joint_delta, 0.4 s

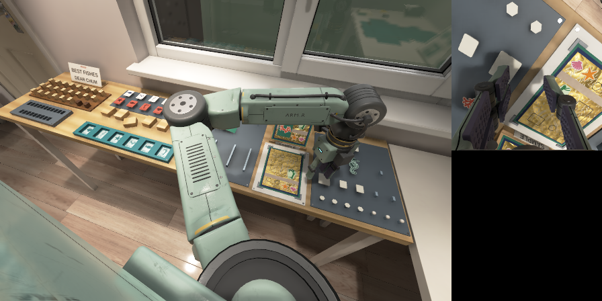R joints -52 93 81 121 -97 -94 68, 634 -70 55, 2 -3 -100, -67 74 -3, 42. Torso joints 568. Base. Camera 224 35 539, 56 30 -77, 46 -89 0

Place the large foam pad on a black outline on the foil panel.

R557486510462515483760500 T506 B500500500
